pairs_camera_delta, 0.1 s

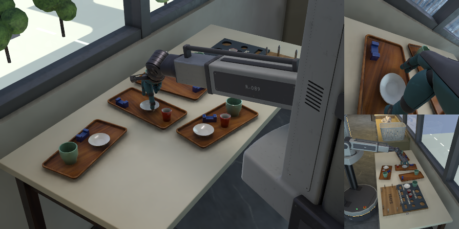R -85 -57 1672, 1 83 56, -27 -53 80, 84, tips 15 -3 122, 24 96 121, 6 97 123, -9 31 78, -18 32 70. Base. Camera 1755, -2 -83 -56

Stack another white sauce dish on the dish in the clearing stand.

position x=+0 y=+11 z=+8 grip=-13 thumb thumb_x=+0 thumb_y=+10 thumb_z=+0 index index_x=+0 index_y=-5 index_z=+1 middle middle_x=+0 middle_y=-4 middle_z=+0 ring ring_x=+0 ring_y=+0 ring_z=+0 little little_x=+0 little_y=+0 little_z=+0 | base forward=+0 left=+0 turn_left=+0.0
